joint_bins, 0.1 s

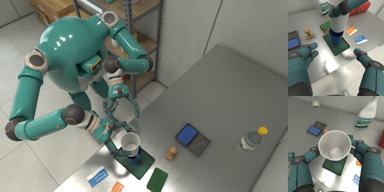R joints 78 63 -29 98 70 -69 108, 654 -189 207, 69 39 -61, 49 -87 0, 64, tips 0 -44 145, 12 38 147, -12 37 146. L joints 84 16 -36 106 29 -97 132, 543 -110 172, 68 -39 -62, -50 -87 -1, 94, tips 0 56 146, 12 -55 147, -12 -55 147. Torso joints 446. Camera 889 -351 930, -39 41 -82, 72 69 0

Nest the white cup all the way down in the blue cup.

126 127 125 129 125 132 130 100 128 128 128 128 128 128 128 128 128 127 128 128 128 128 129 128 191 128 128 128 128 128 128 128 128 128 128
